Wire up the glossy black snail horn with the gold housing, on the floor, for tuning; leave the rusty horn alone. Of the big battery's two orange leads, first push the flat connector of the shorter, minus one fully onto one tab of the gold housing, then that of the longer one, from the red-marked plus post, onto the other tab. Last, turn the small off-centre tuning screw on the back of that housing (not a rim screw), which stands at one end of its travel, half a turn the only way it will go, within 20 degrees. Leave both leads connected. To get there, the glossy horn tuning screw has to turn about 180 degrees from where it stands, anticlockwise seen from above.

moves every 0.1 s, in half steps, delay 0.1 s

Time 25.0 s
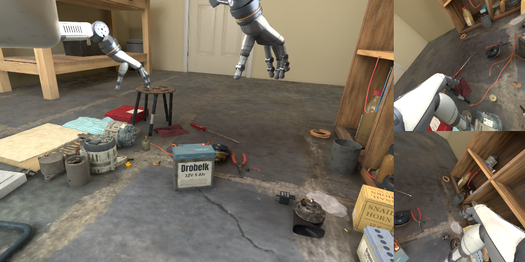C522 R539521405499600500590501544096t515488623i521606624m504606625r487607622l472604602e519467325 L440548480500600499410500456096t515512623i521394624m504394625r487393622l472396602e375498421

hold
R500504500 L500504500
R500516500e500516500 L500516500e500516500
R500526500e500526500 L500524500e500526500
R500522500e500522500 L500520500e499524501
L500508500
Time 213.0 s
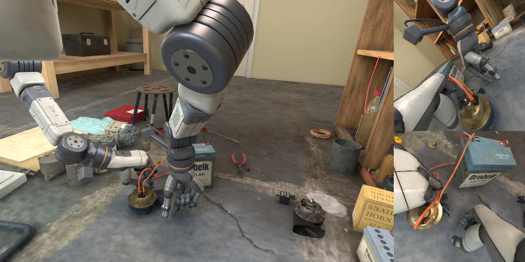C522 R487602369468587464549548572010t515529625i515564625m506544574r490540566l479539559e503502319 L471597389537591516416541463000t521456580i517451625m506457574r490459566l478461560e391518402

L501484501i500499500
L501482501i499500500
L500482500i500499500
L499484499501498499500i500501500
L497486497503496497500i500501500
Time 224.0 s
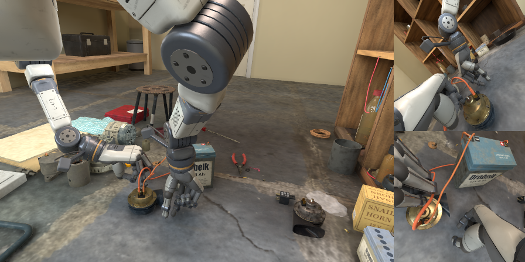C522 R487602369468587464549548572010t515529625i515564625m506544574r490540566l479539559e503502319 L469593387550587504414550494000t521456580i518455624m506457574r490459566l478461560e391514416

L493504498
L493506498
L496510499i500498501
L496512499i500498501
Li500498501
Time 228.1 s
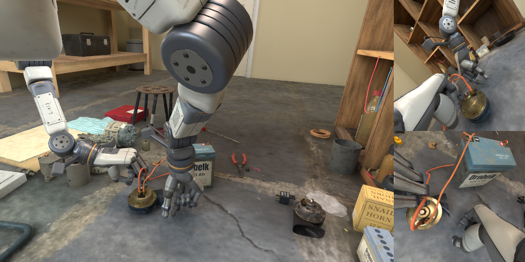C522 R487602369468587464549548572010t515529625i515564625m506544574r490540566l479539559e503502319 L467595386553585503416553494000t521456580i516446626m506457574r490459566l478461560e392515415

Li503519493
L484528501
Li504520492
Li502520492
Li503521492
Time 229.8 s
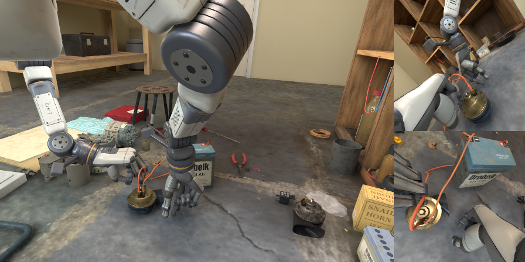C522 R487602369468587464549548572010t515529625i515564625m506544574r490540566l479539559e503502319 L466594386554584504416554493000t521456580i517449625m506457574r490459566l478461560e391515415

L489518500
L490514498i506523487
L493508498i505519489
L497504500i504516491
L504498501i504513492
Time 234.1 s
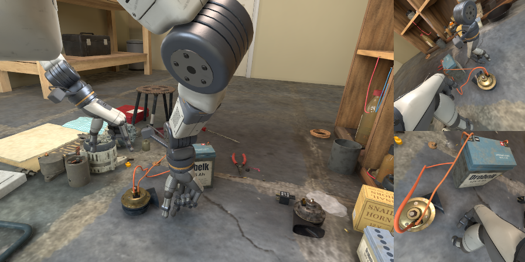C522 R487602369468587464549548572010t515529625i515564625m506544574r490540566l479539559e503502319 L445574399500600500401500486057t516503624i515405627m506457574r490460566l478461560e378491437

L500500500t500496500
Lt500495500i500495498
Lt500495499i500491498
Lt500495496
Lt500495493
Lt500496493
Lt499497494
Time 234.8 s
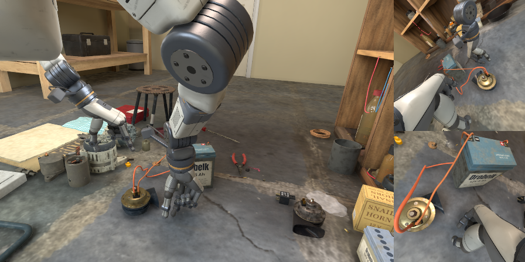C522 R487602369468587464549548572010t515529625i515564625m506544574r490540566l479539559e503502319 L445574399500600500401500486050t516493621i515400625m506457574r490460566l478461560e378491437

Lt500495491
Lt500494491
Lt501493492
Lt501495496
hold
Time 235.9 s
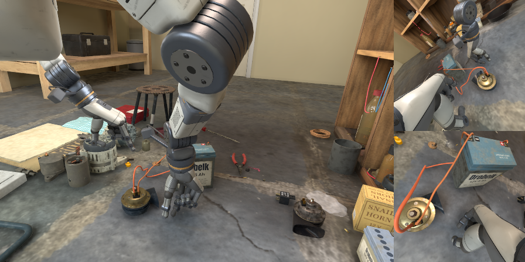C522 R487602369468587464549548572010t515529625i515564625m506544574r490540566l479539559e503502319 L445574399500600500401500486035t517478607i515399625m506457574r490460566l478461560e378491437

Lt500500499i500508502r500500499
Lt500503500i500501500r500501500
Lt500499500i500502500
Lt500499500
Li500498499
Li500497498r500499500
Li500496498
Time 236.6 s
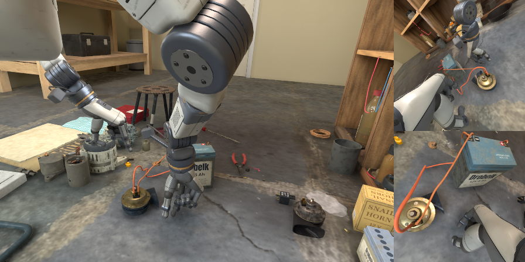C522 R487602369468587464549548572010t515529625i515564625m506544574r490540566l479539559e503502319 L445574399500600500401500486030t517477606i515407627m506457574r490460566l478461560e378491437

Lt500502500i500497500
Lt500491497i500518501m500500498r500500498l500499498
Lt502481493i502539498m500500497r500500497l501500497
Lt500503501i500492498m500500501r500500501l501500500
Lt500507503i499482497r500500502
Lt500508504r500500502l500500502
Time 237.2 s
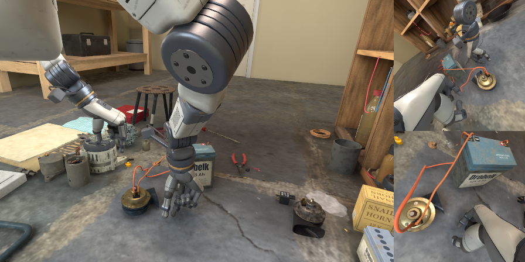C522 R487602369468587464549548572010t515529625i515564625m506544574r490540566l479539559e503502319 L445574399500600500401500486016t517469604i516421628m506457573r490460565l479461558e378491437

Lt500500501
Lt500496500i500502499
Lt500495500i500504499
Li500505497
Li500506493
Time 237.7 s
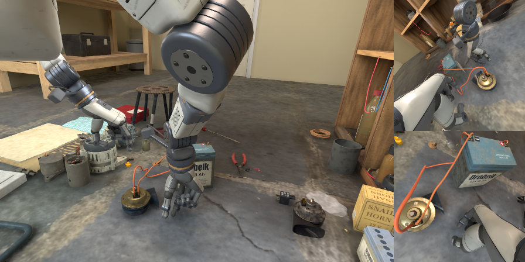C522 R487602369468587464549548572010t515529625i515564625m506544574r490540566l479539559e503502319 L445574399500600500401500486022t517471607i515410625m506457575r490460566l479461559e378491437

Li500505493
Li500504493
Lt500501500i500503493
Lt499507500i500504493
Lt500508500i501504493
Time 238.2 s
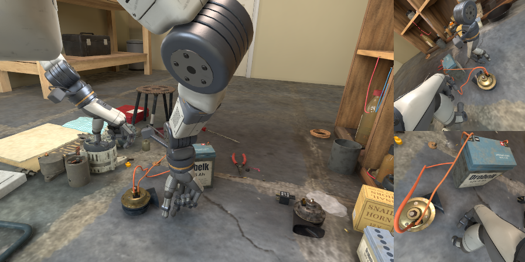C522 R487602369468587464549548572010t515529625i515564625m506544574r490540566l479539559e503502319 L445574399500600500401500486017t517470607i515418614m506457575r490460566l479461559e378491437

Lt499507500i501504495
Lt500504500i501504497
Li501504499
Li501505500
Lt500501500i501505500
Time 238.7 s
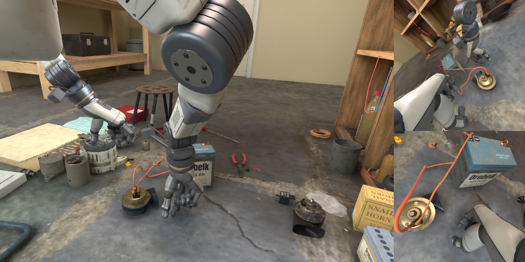C522 R487602369468587464549548572010t515529625i515564625m506544574r490540566l479539559e503502319 L445574399500600500401500486022t517478607i517425608m506457575r490460566l479461559e378491437

Li500505500
Li500505500
Li500505500
Li501505500
Li501505500
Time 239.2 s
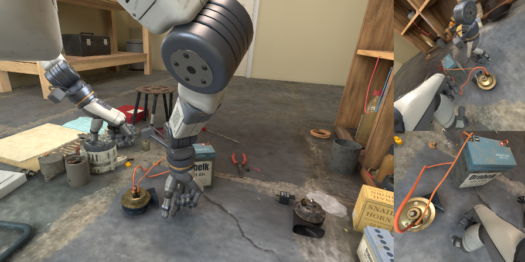C522 R487602369468587464549548572010t515529625i515564625m506544574r490540566l479539559e503502319 L445574399500600500401500486019t517479607i517433608m506457575r490460566l479461559e378491437

Li501505500
Li500505500
Li500505500
Li500505500
Li501505500
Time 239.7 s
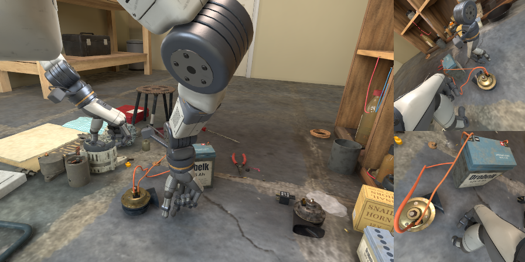C522 R487602369468587464549548572010t515529625i515564625m506544574r490540566l479539559e503502319 L445574399500600500401500486016t517479607i518440608m506457574r490460566l479461559e378491437

Li501505500
Li501505500
Li501505500
Lt500494498i500505497m500500499r500500499
Lt501482494i502513490m500500497r500500497l500500498
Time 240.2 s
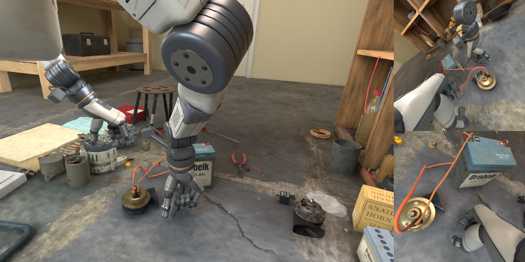C522 R487602369468587464549548572010t515529625i515564625m506544574r490540566l479539559e503502319 L445574399500600500401500486012t517479607i520447608m506457574r490460566l479461559e378491437

Lt501495500i500501500m500499500r500500501l501500500
Lt500497501r500500501l500500501
Lt500500503l500500501
Lt500497501m500500501
Lt500496500
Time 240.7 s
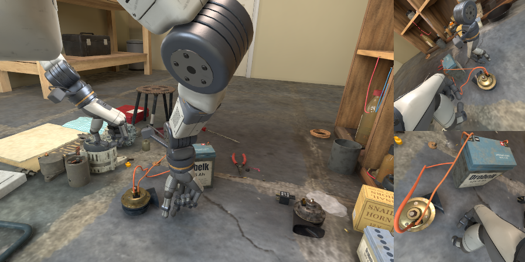C522 R487602369468587464549548572010t515529625i515564625m506544574r490540566l479539559e503502319 L445574399500600500401500486001t517468606i520449607m506456574r490460566l478461560e378491437

Lt500495500
Lt500495500
Lt500495500
Lt500495500
Lt500495500
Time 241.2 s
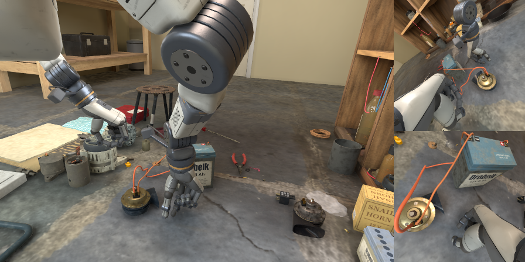C522 R487602369468587464549548572010t515529625i515564625m506544574r490540566l479539559e503502319 L445574399500600500401500486000t517462607i519449608m506456575r490460566l478461560e378491437

Lt500497498i500503498
Lt501496497i501505497m500500497r500500497l501500497
L507514487501492499500t501498498i501503498
L515534469501480496500m500500497r500500497
L518546461501472496500i500502499m500500497r500500497l500499498
L520546461501470496500m500500497e505560425
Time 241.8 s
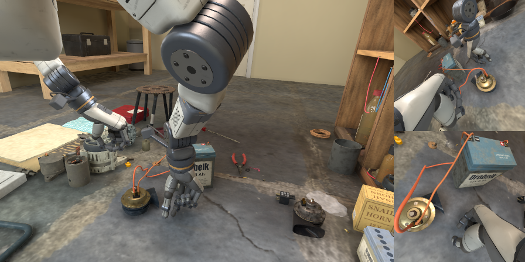C522 R487602369468587464549548572010t515529625i515564625m506544574r490540566l479539559e503502319 L447578396501600500402501479000t518460606i520449607m506456572r490460563l479461557e377496431

L522544462501472496500t500499499m500500497r500499498
L525540468501474496500i500502499l500500499
L531534478500478497500
L538526488500484497500
L538520496500488500500
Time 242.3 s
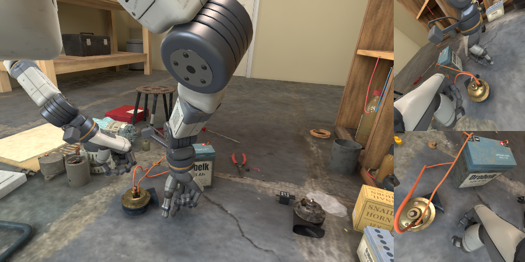C522 R487602369468587464549548572010t515529625i515564625m506544574r490540566l479539559e503502319 L454589387504600502411505455000t517461606i519449607m506456568r490459561l478460555e381510412

L537516501500492500500
L531512503500496500500t501492495i501507495
L527508505500498500500t503482488i504516488
L518504505t505475481i505522481m500500498r500499498l500499499
Lt505476482i503521483m500500497r500499497l501499498
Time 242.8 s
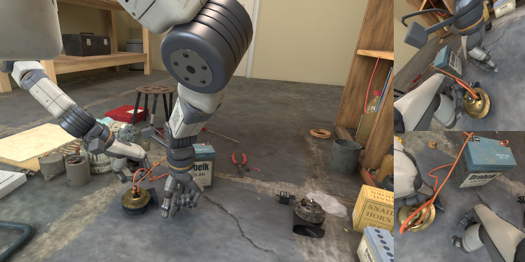C522 R487602369468587464549548572010t515529625i515564625m506544574r490540566l479539559e503502319 L463594387504600503414505449000t517459605i522451606m506456568r490459561l478460555e388516407

Lt506476482i505522481
Lt506475481i505522480m500500497r500499497l500499498
Lt507474480i506522479m500499498l500499498
Lm500499498r499499498
hold
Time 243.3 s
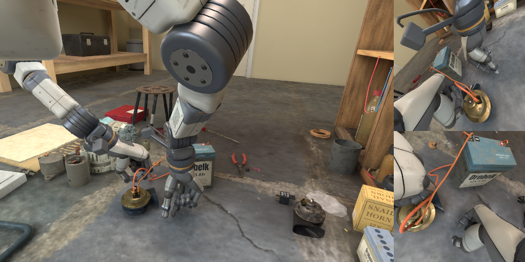C522 R487602369468587464549548572010t515529625i515564625m506544574r490540566l479539559e503502319 L464594387505600503414505449000t516459606i520451608m506456564r490457557l478458552e388516407

Li506523478
hold
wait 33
L499506499
L500512497
L503512497
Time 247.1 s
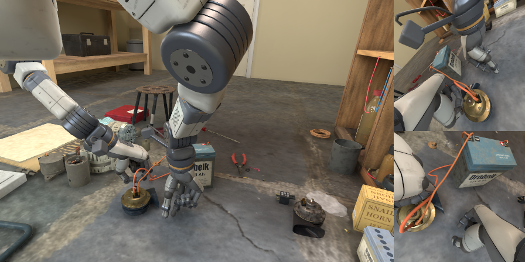C522 R487602369468587464549548572010t515529625i515564625m506544574r490540566l479539559e503502319 L463595387504600503414505448000t516459606i520451608m506455563r490457556l478458551e388516406

L501510499
L501510499
L500508500
L500508500
L500506500
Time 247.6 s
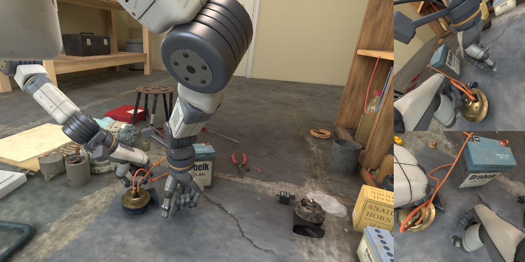C522 R487602369468587464549548572010t515529625i515564625m506544574r490540566l479539559e503502319 L464597386505600503414505449000t516459606i520451608m506455563r490457556l478458551e390517405

hold
L497506500
hold
hold
L497508500
L497512500
L497514500
L497516500
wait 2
L494520500
L494522500
L493524501i506523479
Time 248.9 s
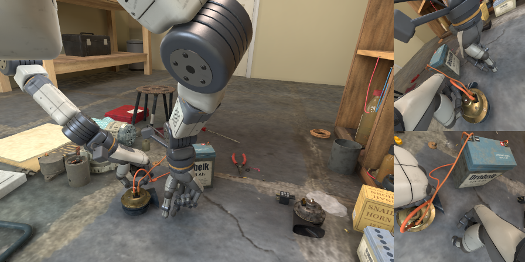C522 R487602369468587464549548572010t515529625i515564625m506544574r490540566l479539559e503502319 L464598386506600502414506449000t516459606i520450607m506455563r490457556l478458551e390517405

L493528501
L500500500500500500500
L500500500
hold
hold
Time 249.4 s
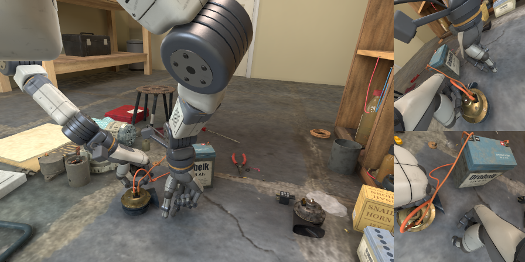C522 R487603369468587464549548572010t515529625i515564625m506544574r490540566l479539559e503502319 L464597386506600502414506449000t516458606i520450608m506455563r490457556l478458551e389517405

hold
L499506501
L496510501
L496514501
L494518503
hold
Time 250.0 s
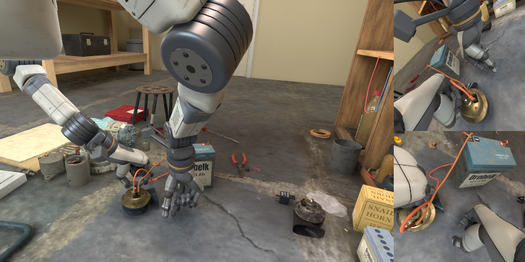C522 R487602369468587464549548572010t515529625i515564625m506544574r490540566l479539559e503502319 L464598386507600502414507449000t516459606i520450607m506455563r490457556l478458551e389517405

hold
L494518503500512503500
L494518503500524503500
L494518503501528501500
L493518501501528501500
L493518501501530504500
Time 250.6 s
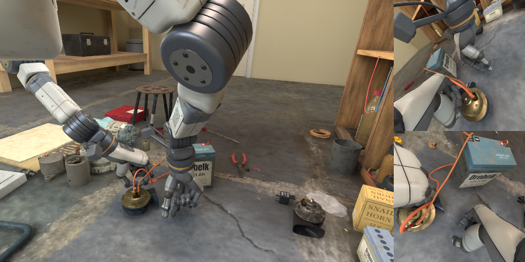C522 R487602369468587464549548572010t515529625i515564625m506544574r490540566l479539559e503502319 L464598386507600501408507461000t516459606i520450607m506455563r490457556l478458551e389516409

L494518503501530504500
L494518503501528501500
L493518504501526501500
L493518504501518501500
hold
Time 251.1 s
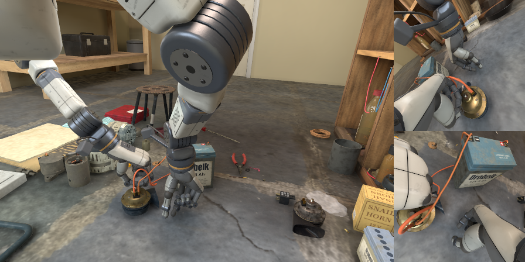C522 R487602369468587464549548572010t515529625i515564625m506544574r490540566l479539559e503502319 L465598386507600499401507487000t516458606i520450607m506455563r490457556l478458551e391513418

hold
L491520506503508503500
L491522506503516503500
L490524507501518504500
L500500500500498500500
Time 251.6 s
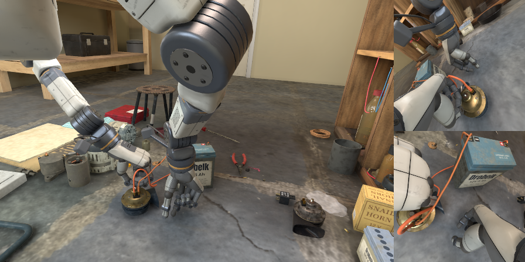C522 R487602369468587464549548572010t515529625i515564625m506544574r490540566l479539559e503502319 L465598386507600499400507496000t516459606i520450607m506455563r490457556l478458551e392513421

hold
hold
hold
hold
L499494501
L497486500500498500500
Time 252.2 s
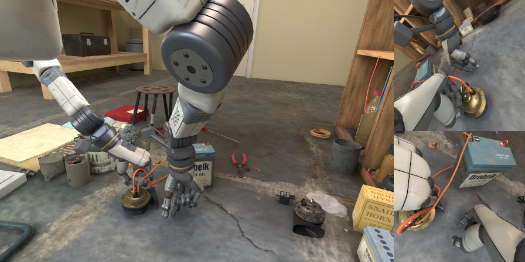C522 R487602369468587464549548572010t515529625i515564625m506544574r490540566l479539559e503502319 L465597386508600499400507495000t515458606i520450608m506455563r490457556l478458551e392513420

L493484501501490501500
L487486504501482501500
L483486505501474501500
L480486508501472501500
L477488511501470501500
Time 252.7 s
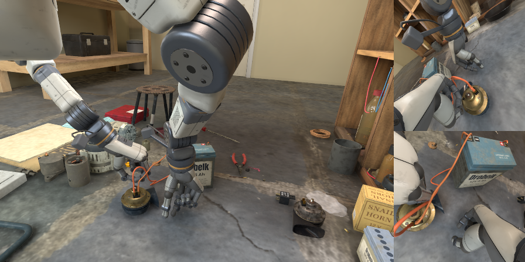C522 R487602369468587464549548572010t515529625i515564625m506544574r490540566l479539559e503502319 L462594387506600500402506482000t515458606i520450608m506455563r490457556l478458551e388512418

L476490512501470501500
L476490512500470500500e480494486
L477492514500472500500
L486496508500484500500
L494498503
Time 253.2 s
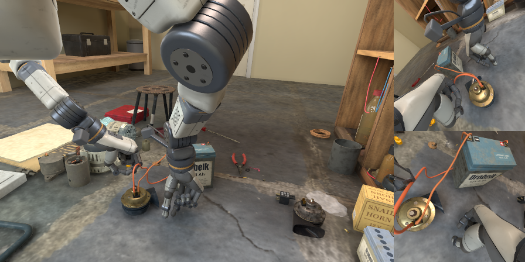C522 R487602369468587464549548572010t515529625i515564625m506544574r490540566l479539559e503502319 L455591391505600502411505455000t515458606i520450608m506455563r490457556l478458551e382510414

hold
hold
Lt503492495i501507495m500499498r500499498l500499499
Lt503494496i502505496m500499497l500499498
Lt502495496i501503496r500499498
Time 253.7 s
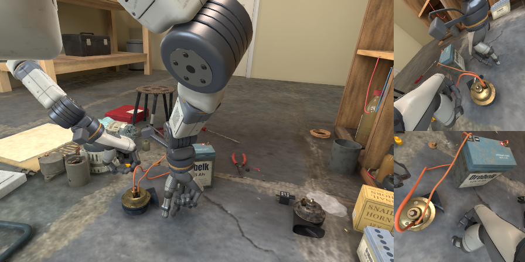C522 R487602369468587464549548572010t515529625i515564625m506544574r490540566l479539559e503502319 L455590391505600502412506454000t516458606i520450608m506455563r490457556l478458551e381510413

Lt502493495i499504496m500499498r500499498l500499498
Lt502495496i498502498m500499498r500499498l499499498
Lt501500499i498499500l500499499
Lt501501499m500501503r500500502l501502502
L509504494500498500500m500502505r500501504l502503504
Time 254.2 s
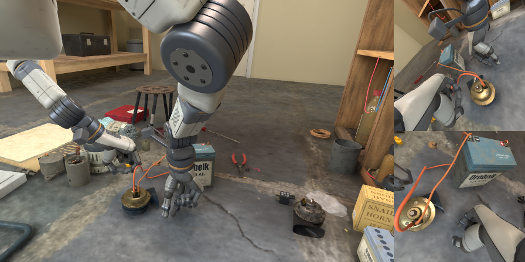C522 R487602369468587464549548572010t515529625i515564625m506544574r490540566l479539559e503502319 L455590391505600502412506454000t516459605i522449607m506454559r490456553l477456548e381510413

L524512485500492500500m500502507r500502505l501503505
L531516481500490500500m500501505r500502504l501501504
L527516485t501495498i501506497m500501504r500501503
L521514490500496500500t503485491i503515490l501500502
L518512493500496500500t505477484i505522482m501500500r500499500l501500500
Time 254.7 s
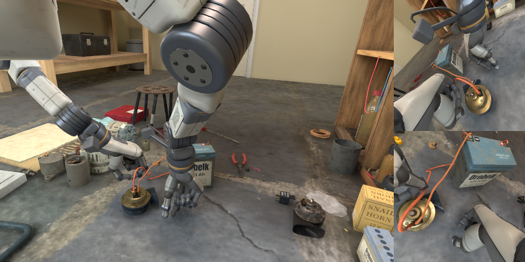C522 R487602369468587464549548572010t515529625i515564625m506544574r490540566l479539559e503502319 L460593388505600503414505449000t516460605i520449607m506456567r490459559l479459554e385514407

L514510497t506475481i505523480m500499498r500499498l500500498
L507504499m500500497
Lm500500497r500499497
Lt506475481m500499498l500499499
Li506523479m500499498l500499499
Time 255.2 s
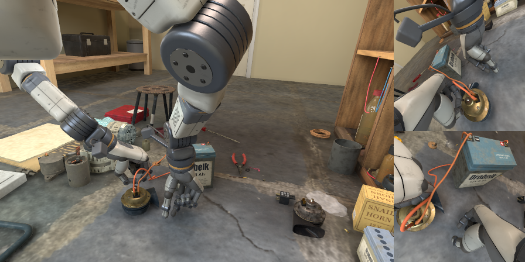C522 R487602369468587464549548572010t515529625i515564625m506544574r490540566l479539559e503502319 L463595387505600503415506448000t516459605i519450607m507456565r490458557l478459552e388516405

Lt507475481
hold
hold
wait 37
L500506500
L500512500
